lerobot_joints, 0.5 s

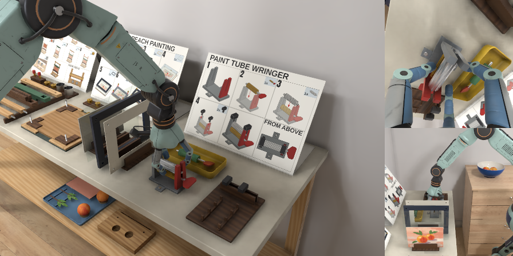R joints -4 39 95 4 30 -15, 554 49 63, 14 5 -99, 95 27 15, 58, tips 0 -37 147, 32 19 147, -31 18 146. Torso joints 281. Base. Camera 63 -639 697, 55 66 -52, 77 -64 0
{"j1.pos": -3.8, "j2.pos": 39.0, "j3.pos": 94.8, "j4.pos": 3.8, "j5.pos": 30.4, "j6.pos": -15.1, "grip.pos": 40, "thumb_x.pos": 0.0, "thumb_y.pos": -37.4, "thumb_z.pos": 146.8, "index_x.pos": 31.6, "index_y.pos": 18.8, "index_z.pos": 146.6, "middle_x.pos": -31.2, "middle_y.pos": 18.3, "middle_z.pos": 146.3, "t1.pos": 280.8, "forward.pos": 0.0, "left.pos": 0.0, "turn_left.pos": 0.0}

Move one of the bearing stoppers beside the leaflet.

{"j1.pos": -3.8, "j2.pos": 34.9, "j3.pos": 94.3, "j4.pos": 3.0, "j5.pos": 35.0, "j6.pos": -14.4, "grip.pos": 28, "thumb_x.pos": 0.0, "thumb_y.pos": -26.4, "thumb_z.pos": 143.7, "index_x.pos": 19.7, "index_y.pos": 11.0, "index_z.pos": 142.6, "middle_x.pos": -19.7, "middle_y.pos": 11.5, "middle_z.pos": 142.3, "t1.pos": 280.9, "forward.pos": 0.0, "left.pos": 0.0, "turn_left.pos": 0.0}
